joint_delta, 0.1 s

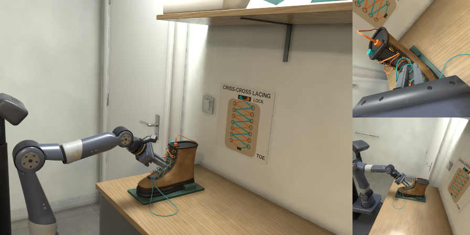R joints 5 -3 81 2 48 24, 525 -37 151, 81 -5 -59, -31 -88 -36, 15. Torso joints 172. Base. Camera -205 -1167 642, 56 80 -21, 83 -56 6

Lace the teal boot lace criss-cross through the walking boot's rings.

R574510488677533323500 B500500500
